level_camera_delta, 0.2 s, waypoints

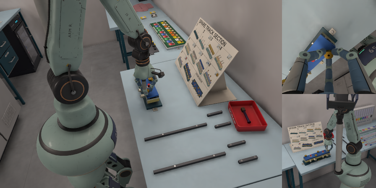R -48 582 733, 0 100 0, -92 0 -40, 18, tips 0 -17 146, 14 8 146, -16 9 147. Base. Camera 677, -8 63 77, 99 13 0

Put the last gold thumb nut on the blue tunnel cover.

R500504500500501500486t499515493i481491489m521487487 B499500500
